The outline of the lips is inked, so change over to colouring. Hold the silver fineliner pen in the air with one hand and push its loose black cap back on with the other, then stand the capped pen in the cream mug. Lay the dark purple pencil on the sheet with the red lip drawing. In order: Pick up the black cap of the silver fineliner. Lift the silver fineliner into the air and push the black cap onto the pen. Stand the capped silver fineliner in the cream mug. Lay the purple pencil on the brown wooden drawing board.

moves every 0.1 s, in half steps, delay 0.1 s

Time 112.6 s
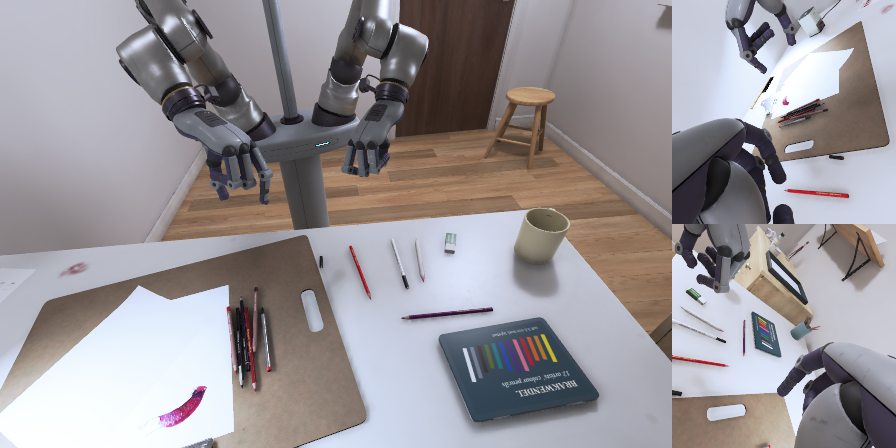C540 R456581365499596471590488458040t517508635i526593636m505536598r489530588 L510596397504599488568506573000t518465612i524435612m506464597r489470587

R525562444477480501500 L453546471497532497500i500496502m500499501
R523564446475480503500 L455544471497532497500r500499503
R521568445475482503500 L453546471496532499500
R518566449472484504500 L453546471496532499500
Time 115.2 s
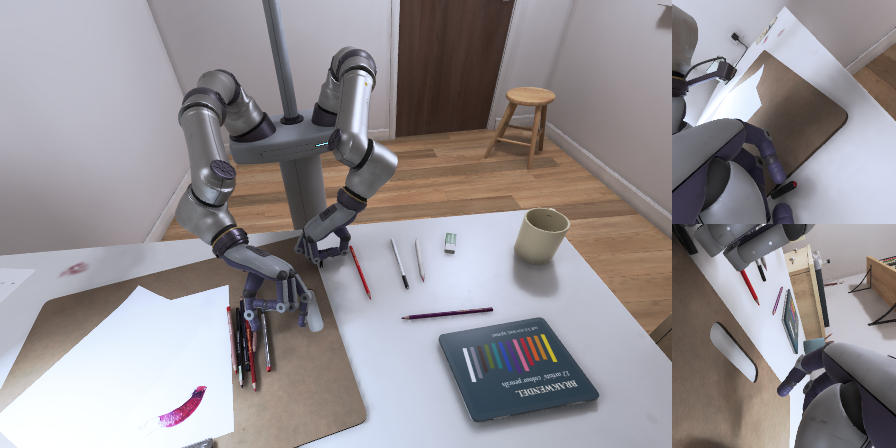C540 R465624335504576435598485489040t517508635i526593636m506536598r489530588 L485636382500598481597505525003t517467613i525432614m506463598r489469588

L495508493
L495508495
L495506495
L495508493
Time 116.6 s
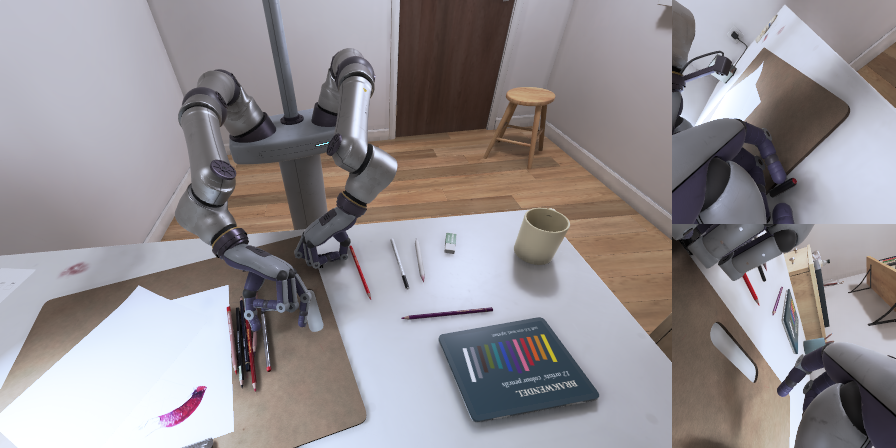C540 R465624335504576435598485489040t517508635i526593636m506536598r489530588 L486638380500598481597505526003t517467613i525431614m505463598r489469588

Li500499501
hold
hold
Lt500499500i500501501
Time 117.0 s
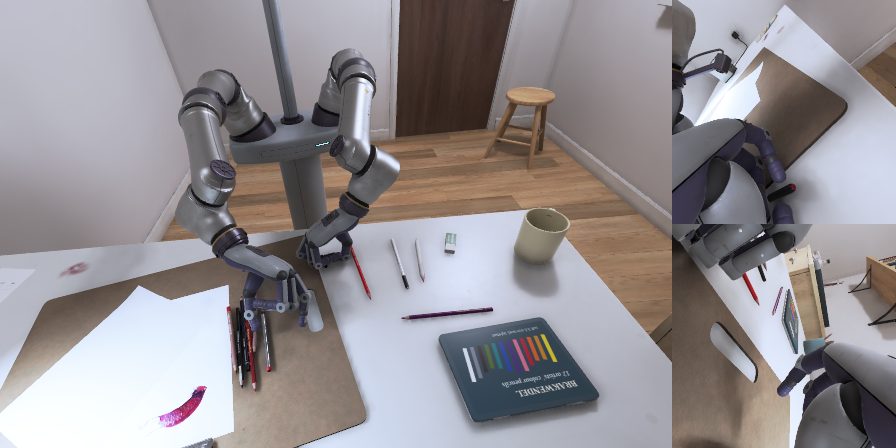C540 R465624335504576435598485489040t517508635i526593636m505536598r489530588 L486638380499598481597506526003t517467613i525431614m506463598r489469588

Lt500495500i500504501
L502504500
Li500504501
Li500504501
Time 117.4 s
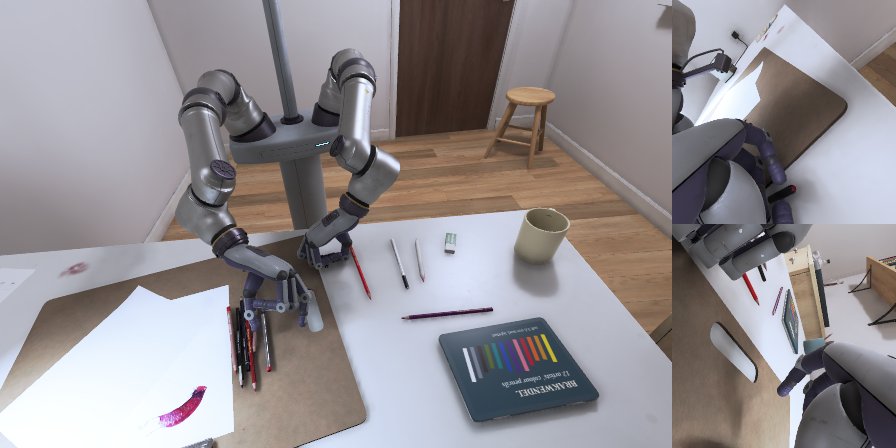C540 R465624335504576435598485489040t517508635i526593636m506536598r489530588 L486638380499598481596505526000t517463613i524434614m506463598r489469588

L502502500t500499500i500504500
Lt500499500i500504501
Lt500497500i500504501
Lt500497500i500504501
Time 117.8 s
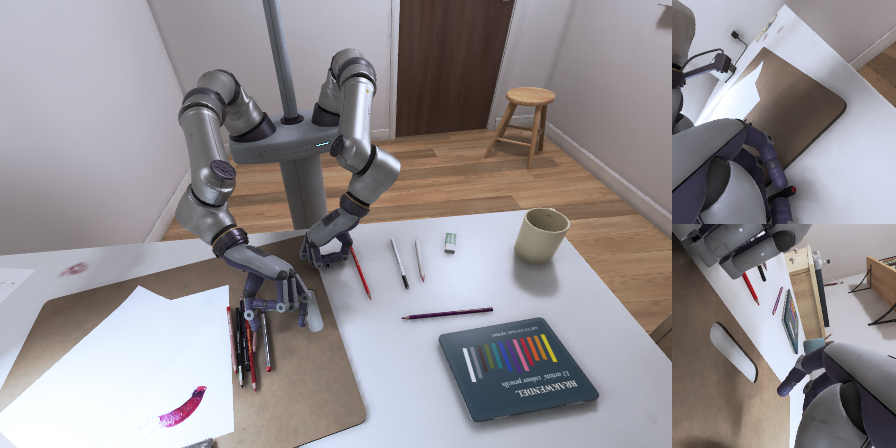C540 R465624335504576435598485489040t517508635i526593636m505536598r489530588 L487638380500598481597505526000t517461613i524439613m506463598r489469588

Lt500496500i500502501
Lt500500499i500500499m500501499r500500499
Lt500498497i500501498m500502495r500501495
hold
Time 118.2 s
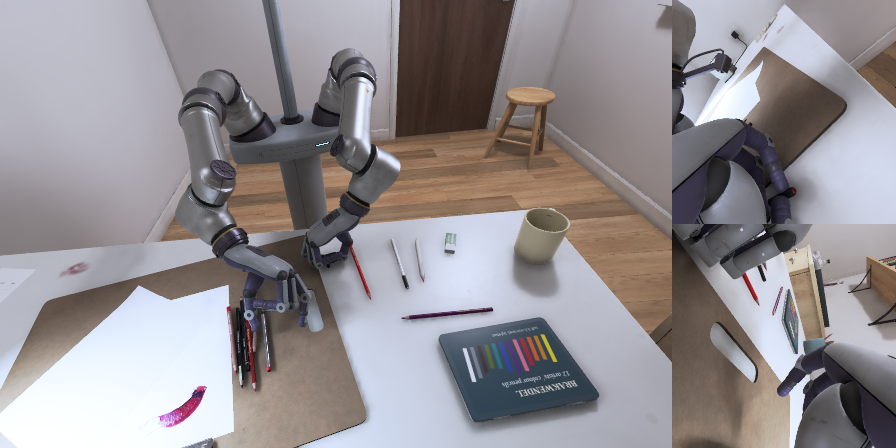C540 R465624335504576435598485489040t517508635i526593636m506536598r489530588 L487638380500598481597505526000t517460613i524441613m506464598r489469588

Lt501497498i500503499m500502495r500501495
Lm500502495r500501495
Lt500499500i500501501m500502495r500501495
Lt500499499m500502495r500501495
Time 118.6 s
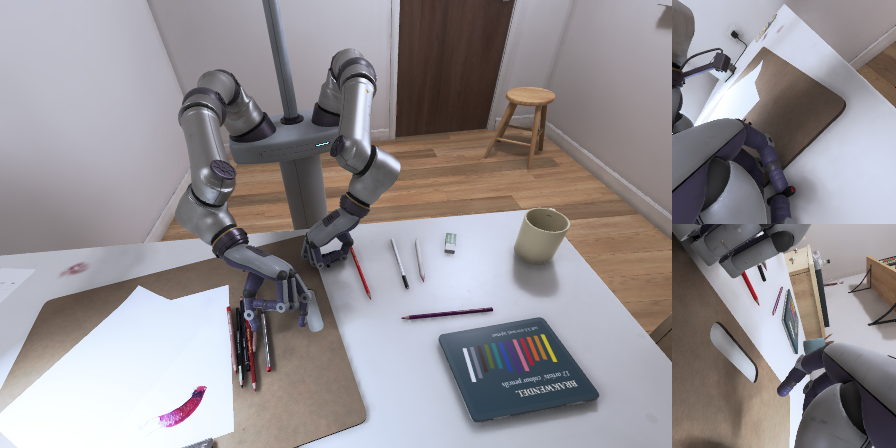C540 R465624335504576435598485489040t517508635i526593636m505536598r489530588 L487639380500598481597505526000t518459613i524442612m506466592r489470582

Lm500500496
R500502500 L500496500t500497498i500502499m500500496r500500497
L500490500m500500496r500500496
R500506500 L500478498t500496498i500503499m500501495r500500495
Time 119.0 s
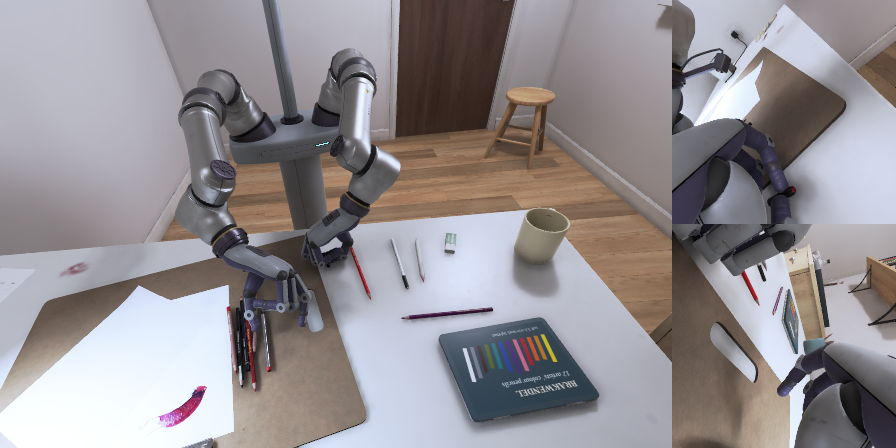C540 R465624335504576435598485489040t517508635i526593636m505536598r489530588 L487638380500598481597505526000t518459613i524441613m505467586r489471577

R500508498 L500468500m500501495r500501495
R500508498 L505454503
R500506498 L512444511
R500508500 L524444522
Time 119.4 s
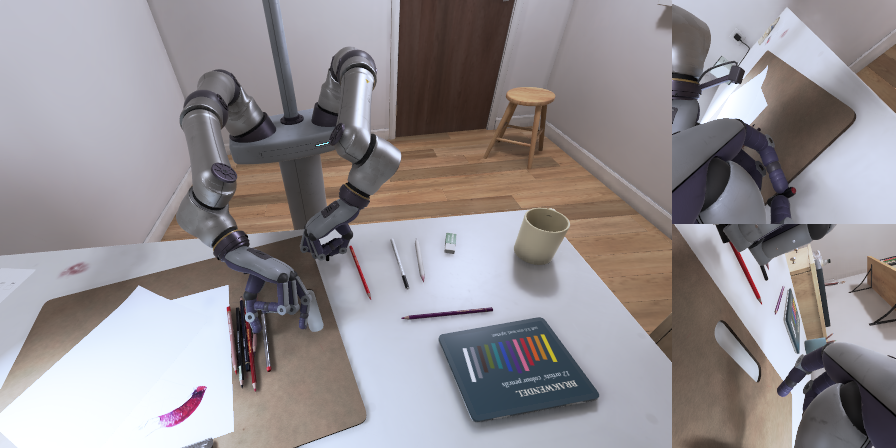C540 R465626335504576435598485489040t517508635i526593636m506536598r489530588 L487630381500598481597505526000t517459613i524442613m505468581r489472571

R500510500 L535454535
R498508500 L539468535
R498506498 L532478530m500500499
L518488519
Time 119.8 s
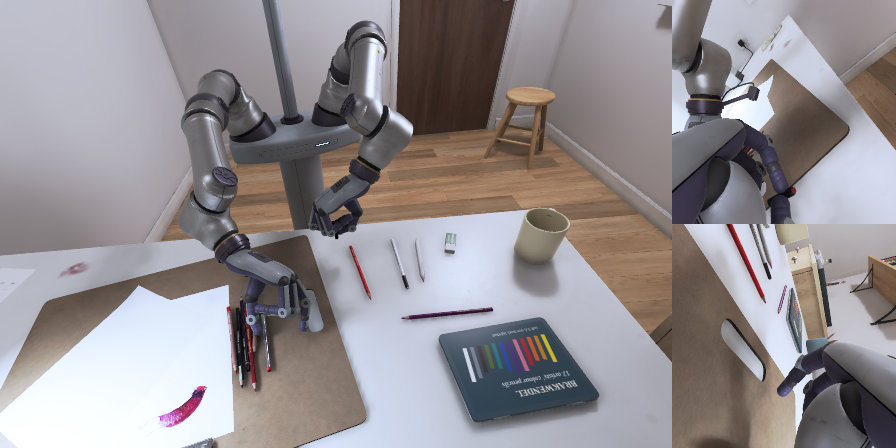C540 R465628335504576435598485489040t517508635i526593636m505536598r489530588 L494621388500598481597505526000t517459613i524442613m505468580r489472571

hold
hold
hold
R500502500
R500506502
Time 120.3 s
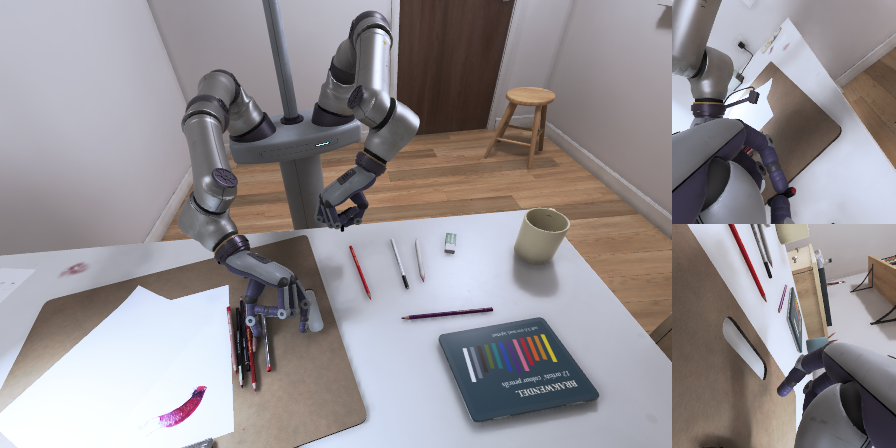C540 R465628334504576435598485489040t517508635i526593636m506536598r489530588 L496620389500598481597505526000t517459613i524442613m506468580r489472571

R502510502500502500500
R502510500
R502510500
R500510500t498500500
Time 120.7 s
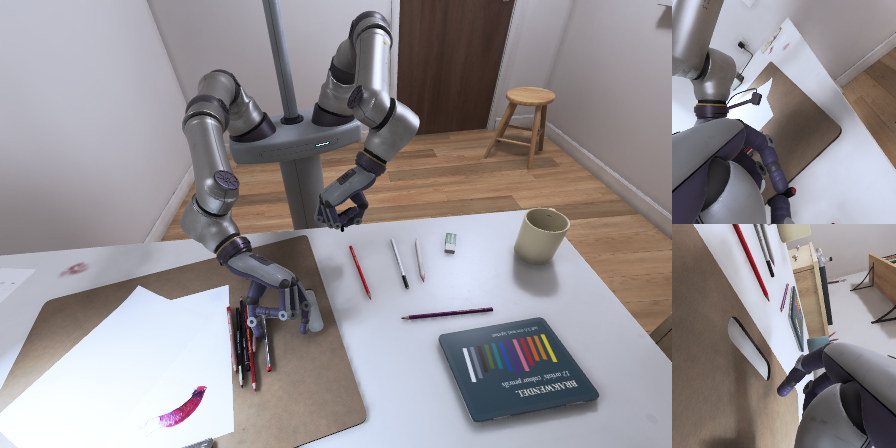C540 R465629335504576435598485488040t517508635i526593636m506536598r489530588 L496620389500598481597505526000t517459613i524442613m506468580r489472571

R500500500
hold
Rt502499500
hold
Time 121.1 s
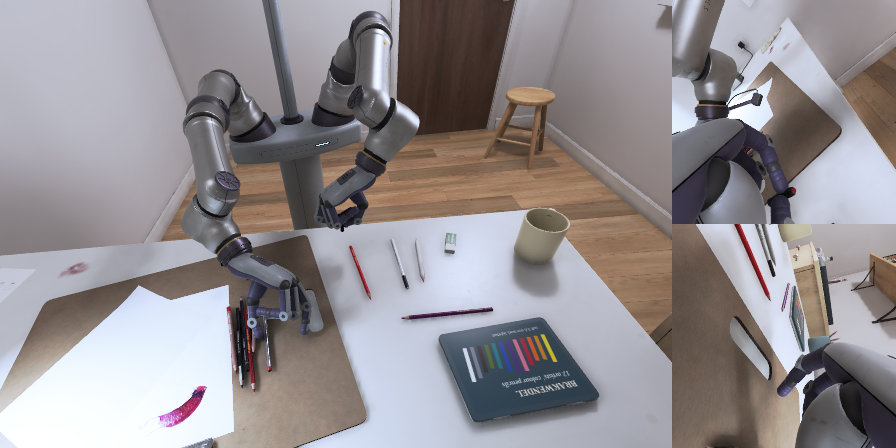C540 R465630335504576435598485488040t515508635i526593636m505536598r489530588 L496620389500598481597505526000t517459613i524442613m506468580r489472571

hold
hold
R508500502t499500500
R516502504
R523504507t501500500
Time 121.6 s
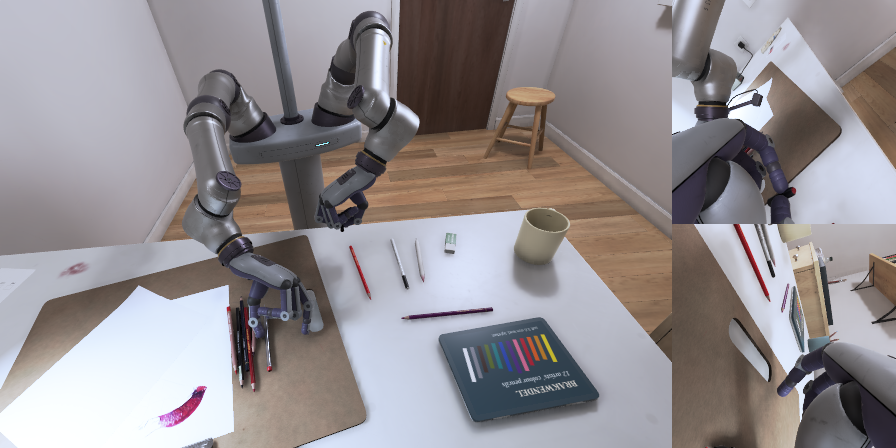C540 R466630335504576435598485488041t516508635i526593636m505536598r489530588 L496620389500598481597505526000t517459613i524442613m506468580r489472571

R527502508t498500500 Lt501496496i500502500m500500499
R531502509t499501500
R529502507
R523500505
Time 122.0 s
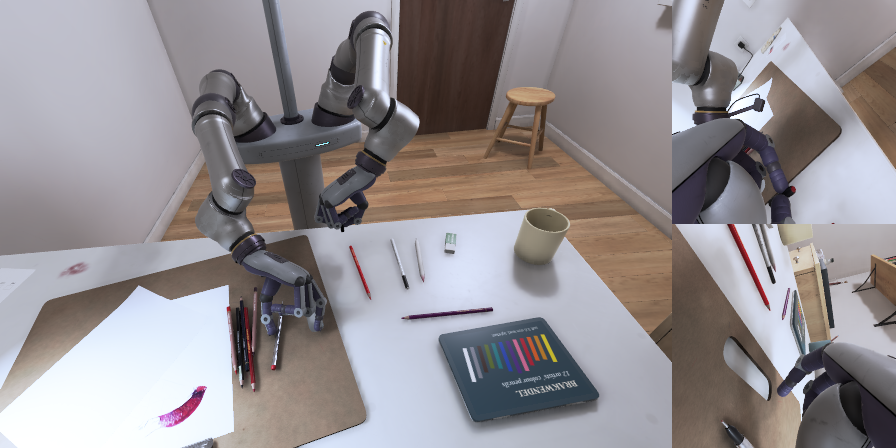C540 R473630337504576435598485488040t513508635i526593636m506536598r489530588 L496620389500598481597505526000t518459613i524442614m505468579r489472571

R518498504
Rt504500500
R504498501t503500500
hold
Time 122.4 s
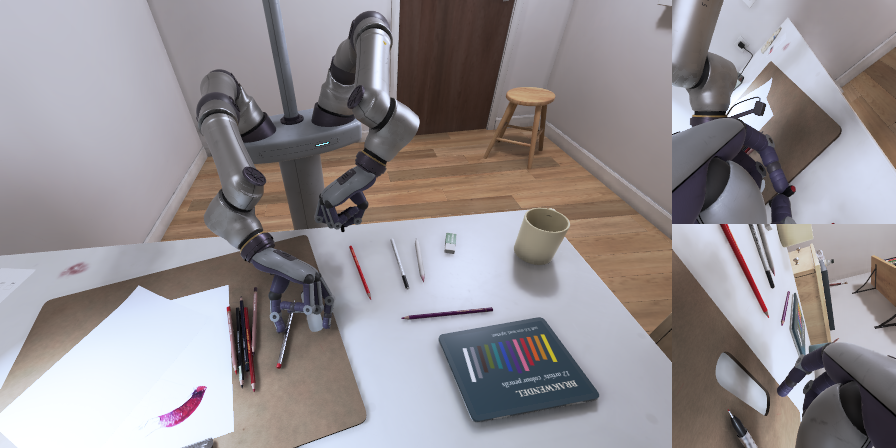C540 R475630337504576435598485488040t515508635i526593636m505536598r489530588 L496620389500598481597505526000t518459613i524441614m506468579r489472571

Rt500499500
Rt499500500
hold
Rt501500500i500500499
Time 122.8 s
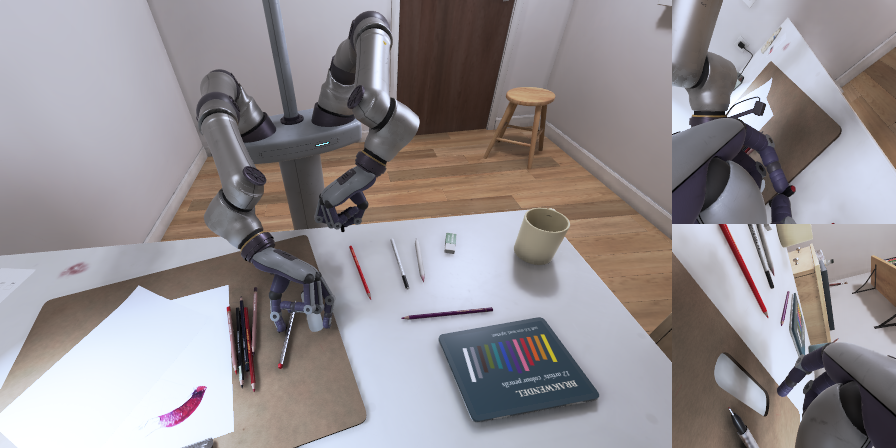C540 R476630337504576435598485488040t515508635i526593636m506536598r489530588 L496620389500598481597505526000t518459613i524441614m505468579r489472571

R498498500t502503494i500494487
R494492499502502500500t502510485i499489478
R490492498504506499500t501512481i500489480
R490496498504506499500t500512485i499490489
R490502498504506501500t500509491i499490497
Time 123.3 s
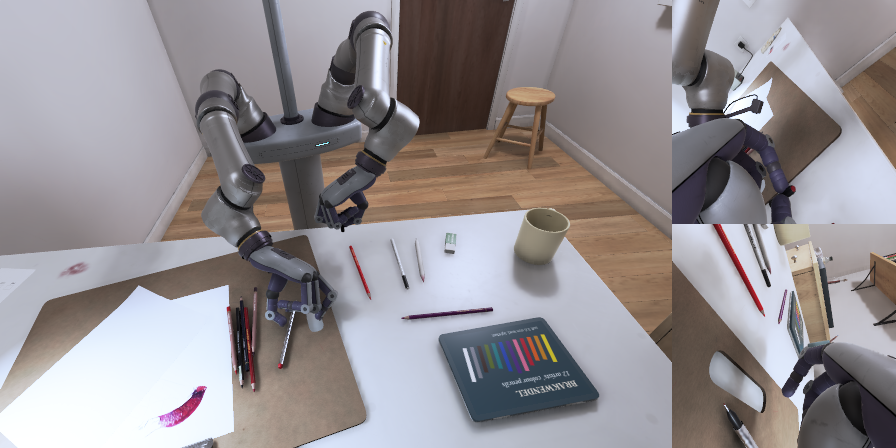C540 R474629337502577436598485485023t518519620i526582616m506536598r489530588 L496620389500598481597505526000t518459613i524441614m506468579r489472571

R490506498504506501500t500509495i499489499
R490508498504508499500t500509497i500495499
R490510498504508501500t500504499i500495500
R490508498504506501500t500503500
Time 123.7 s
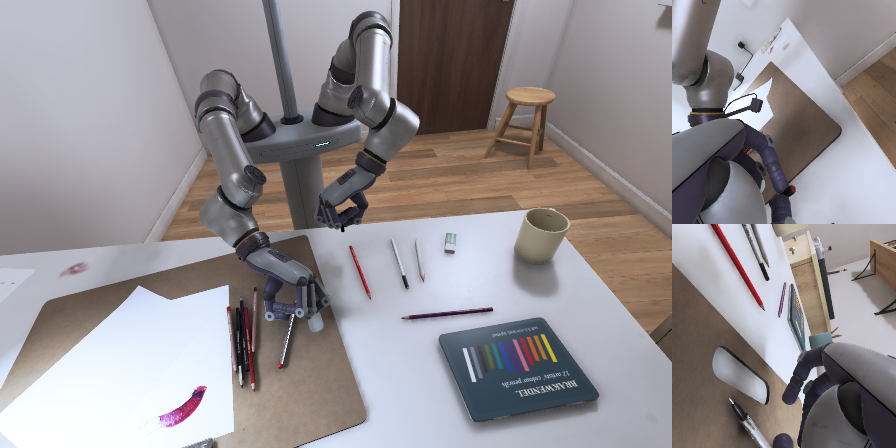C540 R472630337499579439597485480007t517530613i525572614m505536598r489530588 L496620389500598481597505526000t518459613i524441614m506468579r489472571

R490508500504506499500t500502500 Lt499496497
R490508498504506499500t500501500
R492508498504506501500t500500499i500497498m500500499r500500499
R492508498504506501500t500501500i500500499m500500501r500500501
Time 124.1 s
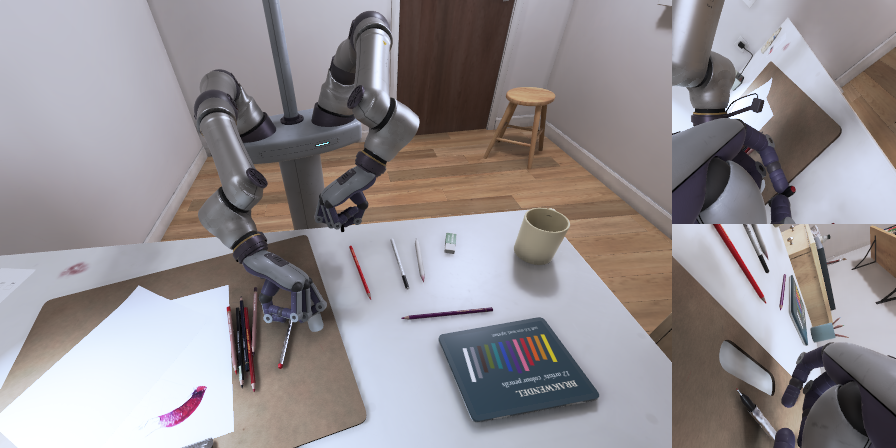C540 R470632336497581441596486476004t517532613i525569614m506536598r489530588 L496620389500598481597505526000t517459613i524441614m506468579r489472571

R492508498
R494506499502504500500i500501501m500500501r500500501
hold
hold
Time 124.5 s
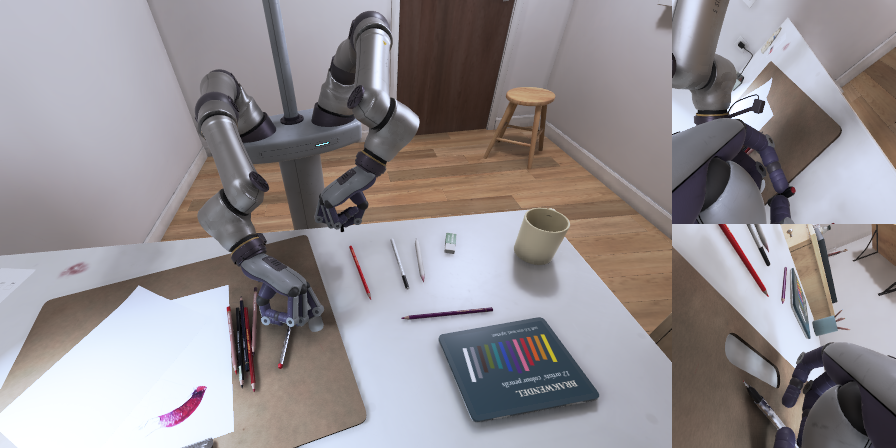C540 R468634336494582443595487471003t517533613i525569614m505536599r489530589 L496620389500598481597505526000t517459613i524441614m505468579r489472571

R498500500
hold
hold
R500502500502500500500
R500506502504498499500
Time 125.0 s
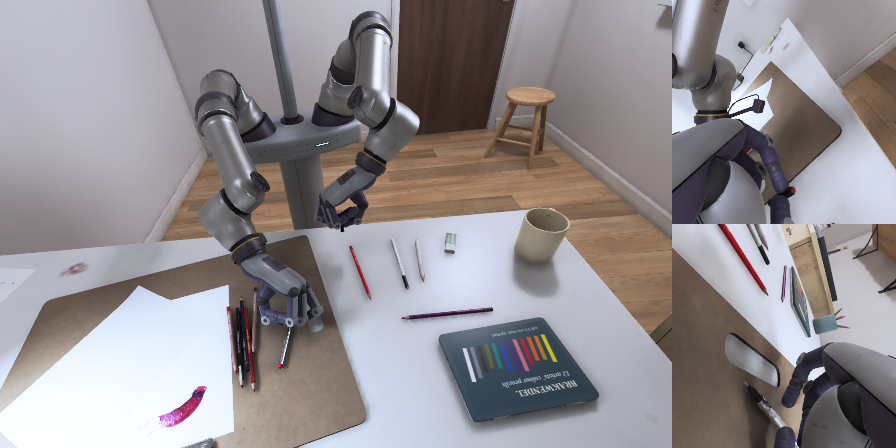C540 R468634336494582443595487471003t517534613i525569614m506536599r489530589 L496620389500598481597505526000t517459613i524441614m505468579r489472571

R500508502506498499500
R498508500
R500510500
R500512500
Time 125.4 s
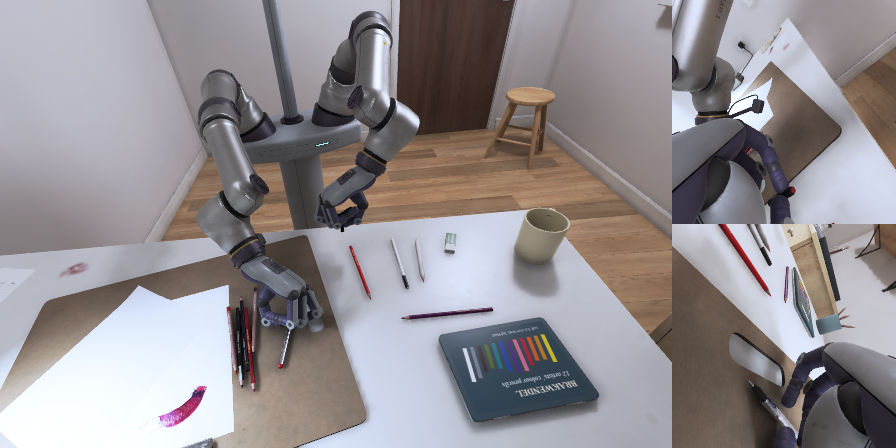C540 R468636336495584446595487472003t517534613i525568614m506536599r489530589 L496620389500598481597505526000t517459613i524441614m505468579r489472571

R500500500
Ri500501501
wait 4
Ri500501500
R500502500
hold
hold
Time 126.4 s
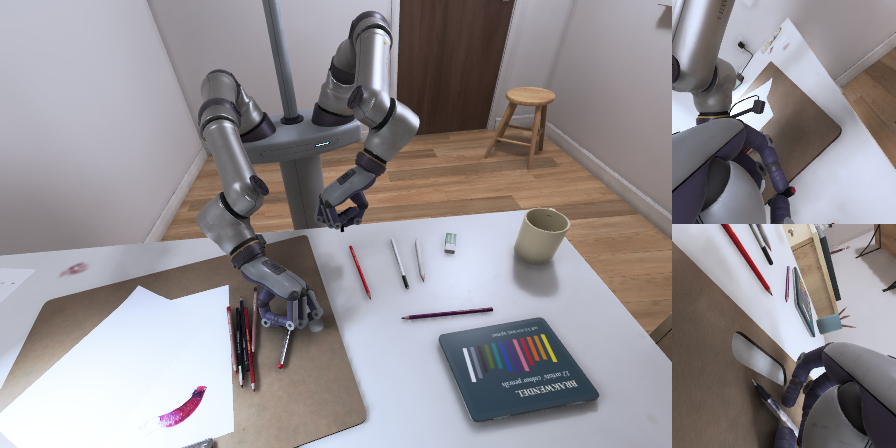C540 R468636336495584446595487472003t517534613i525569614m505536599r489530589 L496620389500598481597505526000t517459613i524441614m505468579r489472571

R500502500t500503500i500498500
Rt500505500i500495500
R500504500
Ri500496501
Ri500496501
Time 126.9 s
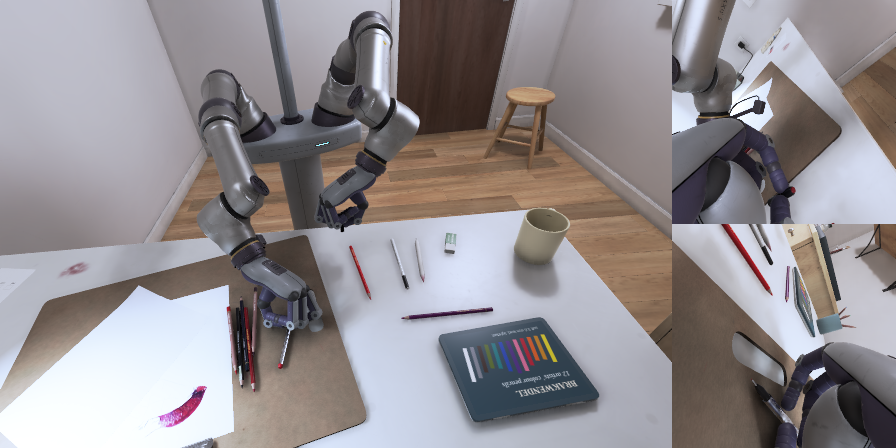C540 R468636336495584446595487472000t517538613i524564613m505536599r489530589 L496620389500598481597505526000t517459613i524441614m505468579r489472571

Rt500501500i500496501
Rt500502500i500495500
R498502500t500503500i500495500
Rt500504500i500496501
